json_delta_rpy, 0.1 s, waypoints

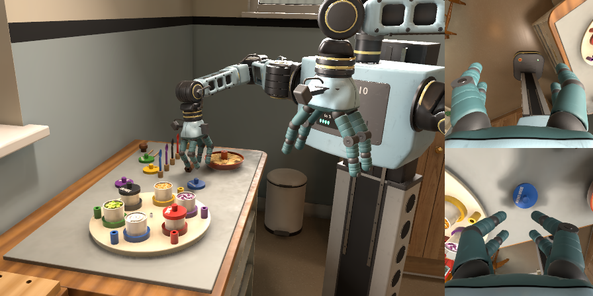R 224 -427 107, -2 14 -99, -98 -22 -1, 38, tips 19 -27 131, 19 27 131, -19 26 131, -19 -26 131. L 410 140 335, 0 0 -100, 0 -100 0, 112, tips 19 66 131, 19 -66 131, -19 -66 131, -19 66 131. Base. Camera 964 482 561, -64 -69 -33, -74 67 2

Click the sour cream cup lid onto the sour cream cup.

{"right": {"position": {"x": -12.8, "y": -3.7, "z": -33.3}, "rotation": {"roll": 0.8, "pitch": 0.7, "yaw": -3.5}, "grip": 0.33, "thumb": {"thumb_x": 0.0, "thumb_y": 0.0, "thumb_z": 0.6}, "index": {"index_x": 0.0, "index_y": -0.4, "index_z": -0.1}, "middle": {"middle_x": 0.0, "middle_y": 0.3, "middle_z": 0.0}, "ring": {"ring_x": 0.0, "ring_y": -0.2, "ring_z": 0.0}}, "left": {"position": {"x": 1.1, "y": -0.4, "z": -0.5}, "rotation": {"roll": 0.0, "pitch": -0.1, "yaw": 0.0}}, "base": {"forward": 0.3, "left": 0.3, "turn_left": 0.1}}
